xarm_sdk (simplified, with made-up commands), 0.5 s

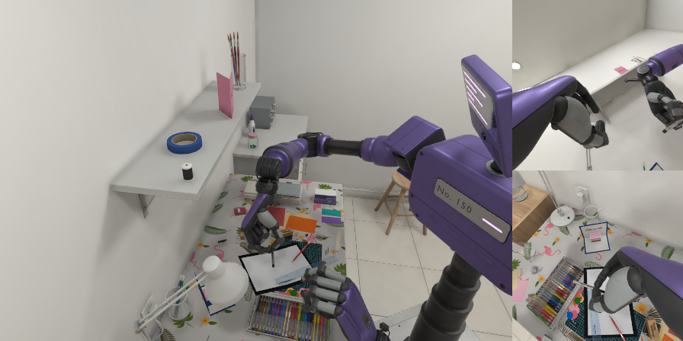R 671 -334 165, -29 60 -75, 80 -28 -54, 0, tips 29 67 196, 32 94 198, 11 78 113, -17 74 101, -38 72 92. L 690 -53 291, 67 -74 -12, 4 20 -98, 12, tips 29 -55 196, 30 -110 198, 11 -76 130, -17 -71 116, -38 -69 104. Camera 1043 527 1149, -28 -79 -54, -94 34 -1
right.set_servo_cartesian([670.7, -333.7, 164.9, -144.2, -23.1, 54.8])
right.set_gripper_position(0)
right.move_thumb(29.3, 67.0, 195.8)
right.move_index(31.7, 93.8, 197.9)
right.move_middle(11.5, 78.1, 112.9)
right.move_ring(-17.5, 74.2, 100.6)
right.move_little(-38.2, 72.2, 91.6)
left.set_servo_cartesian([690.4, -52.7, 290.9, -97.1, 9.3, -139.0])
left.set_gripper_position(60)
left.move_thumb(29.4, -54.8, 195.6)
left.move_index(30.1, -109.9, 197.8)
left.move_middle(11.2, -76.0, 129.7)
left.move_ring(-17.4, -70.8, 115.6)
left.move_little(-37.5, -68.7, 104.1)

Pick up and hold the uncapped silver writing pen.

right.set_servo_cartesian([671.9, -237.5, 212.2, -122.4, -19.8, 48.2])
right.move_thumb(30.1, 70.5, 194.5)
right.move_index(32.4, 91.3, 196.4)
right.move_middle(11.4, 78.2, 112.9)
right.move_ring(-17.7, 74.7, 100.3)
right.move_little(-36.9, 71.4, 92.2)
left.set_servo_cartesian([690.4, -52.6, 291.0, -97.0, 9.3, -139.1])
left.set_gripper_position(61)
left.move_thumb(29.3, -54.7, 195.6)
left.move_index(30.6, -109.7, 197.8)
left.move_middle(10.8, -75.9, 129.7)
left.move_ring(-17.1, -70.8, 115.8)
left.move_little(-36.7, -68.7, 104.7)
